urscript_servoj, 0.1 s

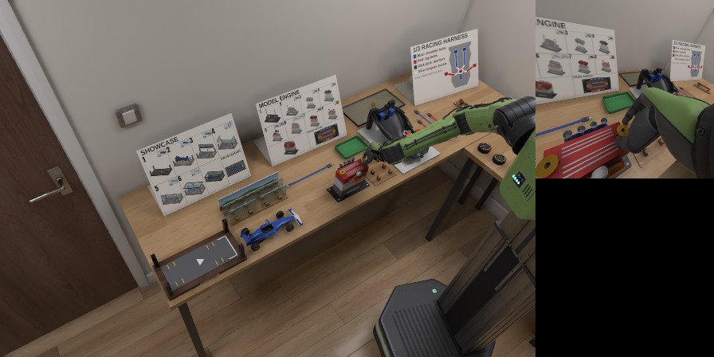R joints -23 45 100 -83 139, 301 -525 148, 33 -16 -93, -43 -90 0, 14, tips 15 27 124, 15 68 125, 7 44 66, -10 42 58. Torso joints 913. Base. Camera 924 547 1447, -12 -63 -77, -98 20 0
servoj([-0.4067, 0.7809, 1.7483, -1.4434, 2.4303])
rq_move(218)
set_thumb([0.015, 0.027, 0.124])
set_index([0.015, 0.068, 0.125])
set_middle([0.007, 0.044, 0.066])
set_ring([-0.010, 0.042, 0.058])
set_torso([0.913])
set_base([0.000, 0.000, 0.0000])

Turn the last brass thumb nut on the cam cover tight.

servoj([-0.6183, 0.9414, 1.7729, -1.0430, 2.3008])
rq_move(215)
set_index([0.015, 0.069, 0.125])
set_base([0.000, 0.000, -0.0003])
